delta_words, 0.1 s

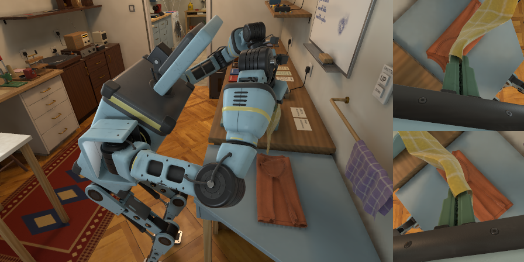R 228 337 647, 42 80 42, 75 -4 -66, 2. L 269 339 857, 22 81 -55, -94 3 -33, 2. Base. Camera 1459, -2 55 84, 100 4 0

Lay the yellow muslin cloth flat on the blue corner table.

R left 25 down 11 near 10 tipleft 2 open 1 L left 25 down 11 near 9 cw 1 tipleft 2 open 1 B500500500
